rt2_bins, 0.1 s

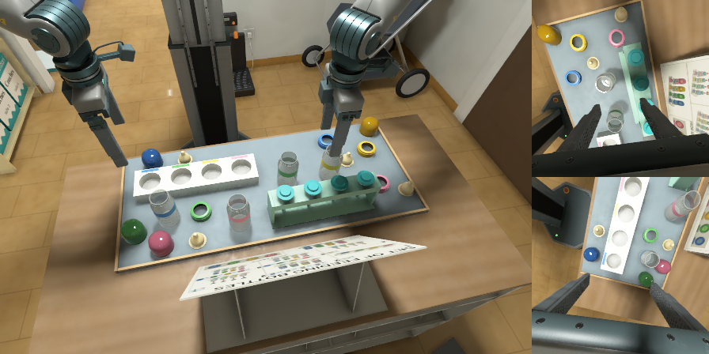R 555 -153 249, -1 -1 -100, 98 19 -1, 123. L 578 336 218, 1 0 -100, 100 0 1, 80. Base. Camera 1077 115 764, -59 8 -80, 12 99 1

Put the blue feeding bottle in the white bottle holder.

0 141 138 118 128 128 137 89 120 136 117 128 128 128 103 128 128 128
